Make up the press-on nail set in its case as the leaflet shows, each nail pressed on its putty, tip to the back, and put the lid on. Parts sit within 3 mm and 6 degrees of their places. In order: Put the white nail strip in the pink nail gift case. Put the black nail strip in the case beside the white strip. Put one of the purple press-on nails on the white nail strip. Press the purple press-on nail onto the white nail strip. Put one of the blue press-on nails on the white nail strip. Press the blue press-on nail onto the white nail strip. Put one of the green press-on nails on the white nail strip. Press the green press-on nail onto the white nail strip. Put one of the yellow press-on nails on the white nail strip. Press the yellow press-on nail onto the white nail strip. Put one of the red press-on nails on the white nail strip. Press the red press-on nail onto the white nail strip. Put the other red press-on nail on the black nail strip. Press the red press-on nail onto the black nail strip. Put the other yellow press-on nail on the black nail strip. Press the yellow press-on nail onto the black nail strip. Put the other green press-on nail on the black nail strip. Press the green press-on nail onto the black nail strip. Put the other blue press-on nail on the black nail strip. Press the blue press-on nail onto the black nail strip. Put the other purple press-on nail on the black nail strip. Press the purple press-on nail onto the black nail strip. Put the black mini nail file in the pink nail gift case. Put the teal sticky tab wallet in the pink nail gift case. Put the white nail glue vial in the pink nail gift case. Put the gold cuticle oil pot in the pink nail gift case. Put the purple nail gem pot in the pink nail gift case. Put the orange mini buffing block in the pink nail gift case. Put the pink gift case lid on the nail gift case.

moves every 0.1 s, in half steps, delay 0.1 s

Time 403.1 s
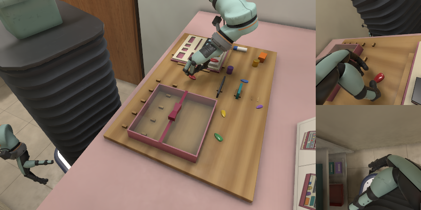C548 R398679326588547499457580458081t513490603i518589604m503590605e342575356 L531607380490598517585500553015t514481590i514443591m506463562e525541443

Lt500499500i500499500
Lt500499500i500499500
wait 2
L495502503500498498500
L492508508500494498500
L492510510500492500500
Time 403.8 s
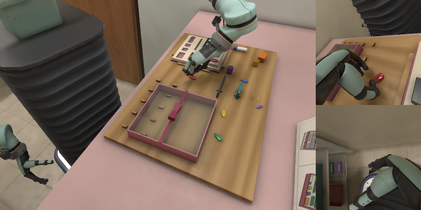C548 R398679326588547499457580458081t513490603i518589604m503590605e342575356 L530608381491598516584499555015t514480591i514441591m506463562e525541445

L492512510500494500500
L494516508500496498500
L495516505500496498500
L495514503
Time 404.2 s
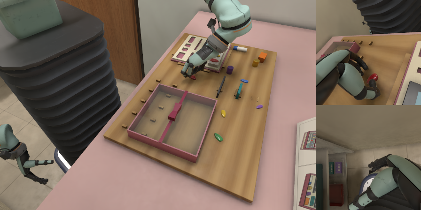C548 R398679326588547499457580458081t513490603i518589604m503590605e342575356 L529611383490598516582499558015t514480591i514441591m506463562e523543447

L496510501
L500506500
L500504500
hold
